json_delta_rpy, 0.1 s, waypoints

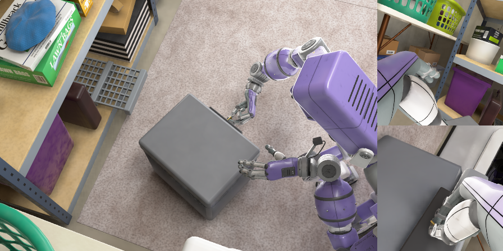R 335 -448 277, 96 -1 -29, -3 99 -16, 0, tips 19 39 124, 21 54 125, 7 52 125, -10 43 56. L 399 -170 586, 35 -80 -48, -93 -22 -30, 96, tips 15 12 123, 21 -106 124, 4 -106 125, -13 -107 122. Camera 722 249 1902, -12 -42 -90, -91 41 -7

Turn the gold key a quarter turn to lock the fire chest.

{"right": {"position": {"x": 1.5, "y": -1.3, "z": 1.7}, "rotation": {"roll": -5.8, "pitch": 1.3, "yaw": 1.1}, "thumb": {"thumb_x": -8.8, "thumb_y": 37.9, "thumb_z": -22.0}, "index": {"index_x": -1.5, "index_y": -17.6, "index_z": -8.7}, "middle": {"middle_x": -1.7, "middle_y": -8.3, "middle_z": -4.1}, "ring": {"ring_x": 0.0, "ring_y": -0.9, "ring_z": -0.1}}, "left": {"position": {"x": -0.1, "y": 0.3, "z": 0.2}, "rotation": {"roll": 0.5, "pitch": 0.5, "yaw": -0.4}}}
